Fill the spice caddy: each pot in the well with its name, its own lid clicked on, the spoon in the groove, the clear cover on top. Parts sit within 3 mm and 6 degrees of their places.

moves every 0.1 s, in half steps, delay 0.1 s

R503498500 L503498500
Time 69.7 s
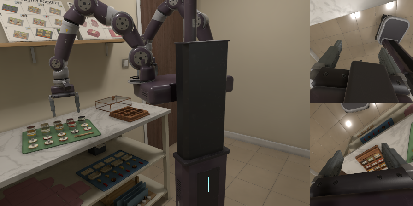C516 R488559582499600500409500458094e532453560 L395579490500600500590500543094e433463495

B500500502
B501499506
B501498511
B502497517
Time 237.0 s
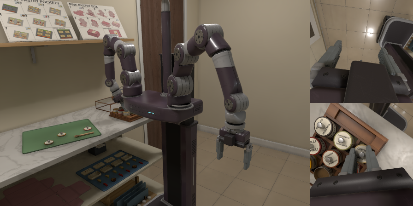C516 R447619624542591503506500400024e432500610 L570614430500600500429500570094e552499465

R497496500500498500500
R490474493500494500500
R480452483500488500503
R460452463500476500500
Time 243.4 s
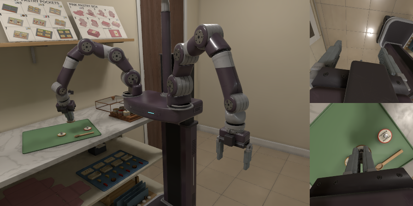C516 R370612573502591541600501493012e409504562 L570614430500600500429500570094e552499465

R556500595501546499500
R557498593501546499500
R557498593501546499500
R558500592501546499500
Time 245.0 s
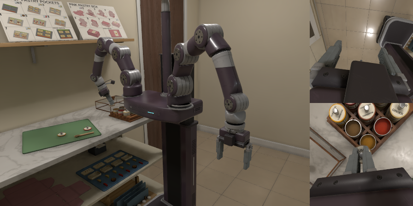C516 R419612651541591505513500401012e423505619 L570614431500600500429500570094e552499465

R510500516
hold
hold
hold
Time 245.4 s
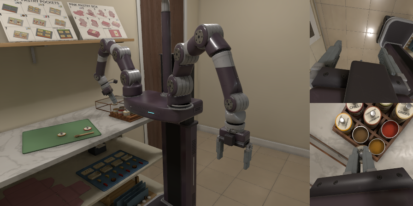C516 R421612654542591503507500400012e424506621 L570614431500600500429500570094e552499465

hold
R499500499
hold
hold
hold
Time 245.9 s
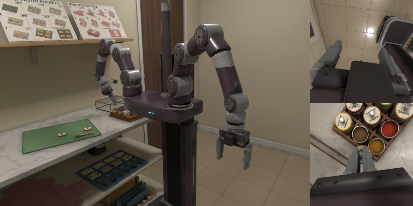C516 R421612654542591503507500400012e424506621 L570614431500600500429501570094e552499465

R527500501
R554502503
R561506501
R555512501
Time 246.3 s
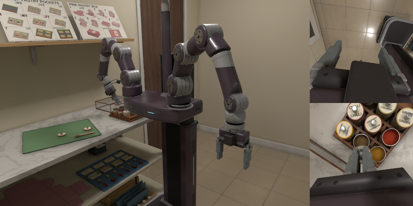C516 R430613654542591503507500400012e429504622 L570614431500600500429501570094e552499465

R534518500
R511522500
R500524500
R497524500
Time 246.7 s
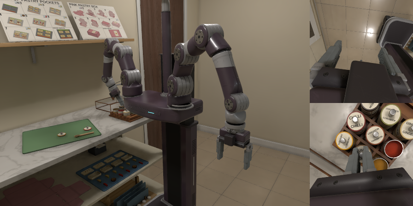C516 R434618654542591503507500400012e430507624 L570614431500600500429500570094e552499465

R499524499
R499526499
R499526499
hold
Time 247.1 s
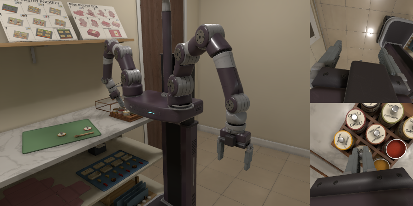C516 R434620655542591504507501400012e429508625 L571615430500600500429500570094e552499465

R496502504499500499500
hold
hold
R499502499501500501500
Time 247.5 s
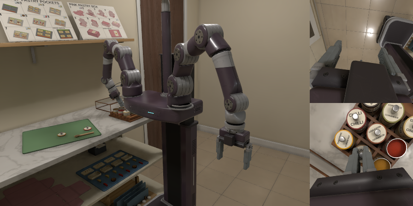C516 R434619655543590503507500400012e429508625 L570614431500600500429500570094e552499465

hold
hold
R499492499499500501500
R500482497497500500500
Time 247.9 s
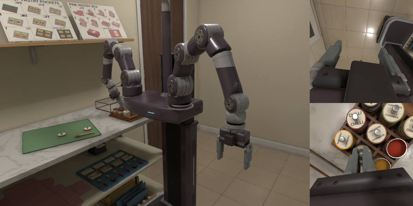C516 R434619655542591503507501400012e429507625 L570614431500600500429501570094e552499465

R494480497500500489500
R490486499501500482500
R490492499501500487500
R496498499
